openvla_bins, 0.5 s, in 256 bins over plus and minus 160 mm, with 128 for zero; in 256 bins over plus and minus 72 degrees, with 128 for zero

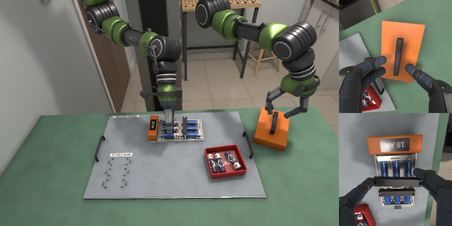R -1 24 696, 5 72 70, -1 -70 72, 78, tips 0 -48 145, 12 40 147, -12 54 146. L 362 -6 659, -7 66 74, 90 37 -24, 34, tips 0 26 145, 12 -25 146, -12 -25 146. Base. Camera 574, -6 -71 -70

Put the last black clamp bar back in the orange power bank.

133 134 131 128 126 126 128 128 134 128 128 124 128 128 123 127 128 128 128 128 128 128 69 128 128 128 128 128 128 128 128 128 128 128 128
